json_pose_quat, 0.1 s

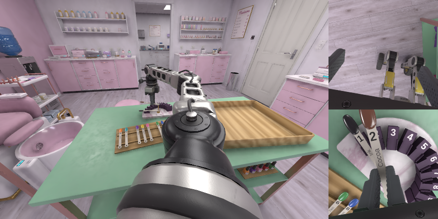R 298 -700 91, 0 0 -100, -5 -100 0, 11. L 439 260 354, 0 0 -100, 0 -100 0, 110. Base. Head -76 31. Camera 62 -87 429, 21 -83 -52, -97 -25 0
{"right": {"position": [0.298, -0.700, 0.091], "rotation": [0.002, -1.000, 0.026, -0.001], "gripper": 0.011}, "left": {"position": [0.439, 0.260, 0.354], "rotation": [0.000, 1.000, 0.000, 0.000], "gripper": 0.110}, "base": [0.000, 0.000, 0.000], "head": [-1.321, 0.543]}

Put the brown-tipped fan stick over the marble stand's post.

{"right": {"position": [0.298, -0.700, 0.088], "gripper": 0.000}, "head": [-1.318, 0.542]}
